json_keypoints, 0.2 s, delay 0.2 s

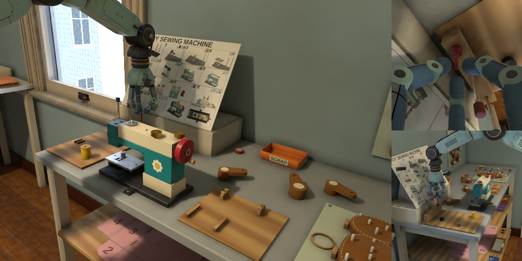R 630 33 104, 0 0 -100, -50 87 0, 15, tips 0 -16 147, 13 8 146, -13 8 146. Base. Camera -86 -706 435, 76 53 -37, 59 -81 5
{"arm": {"points": [630.0, 32.5, 224.4, 638.3, 17.6, 104.3, 620.9, 47.7, 104.4], "thumb": [0.0, -15.7, 146.8], "index": [13.2, 7.6, 146.1], "middle": [-13.3, 7.7, 146.2]}, "base": [0.0, 0.0, 0.000]}

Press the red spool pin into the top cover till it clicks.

{"arm": {"points": [630.3, 32.4, 190.1, 638.7, 17.2, 70.1, 621.0, 47.8, 70.2], "index": [13.6, 7.7, 146.0], "middle": [-13.7, 7.7, 146.0]}, "base": [0.1, -0.2, 0.000]}
